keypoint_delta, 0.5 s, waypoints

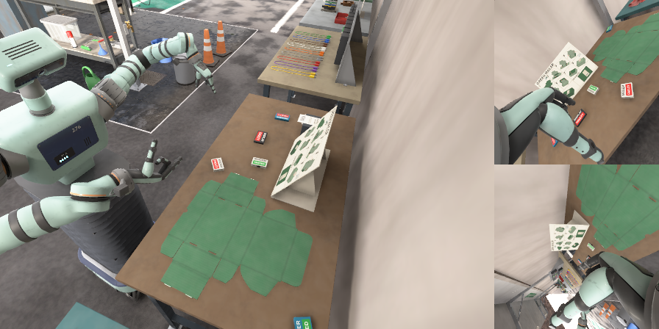R -190 463 482, 49 -48 73, 45 86 26, 60, tips 13 -11 103, 13 88 104, 5 36 62. L -164 598 1047, 0 100 0, -88 0 48, 60, tips 13 11 103, 13 -88 104, 5 -36 62. Base. Camera 1695, 3 72 69, 100 -4 0

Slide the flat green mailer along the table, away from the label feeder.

R520510492599620177599512286t500500500i500502500m500500500 L500500500495500502503500498t500500500i500499500m500500500 B500500500
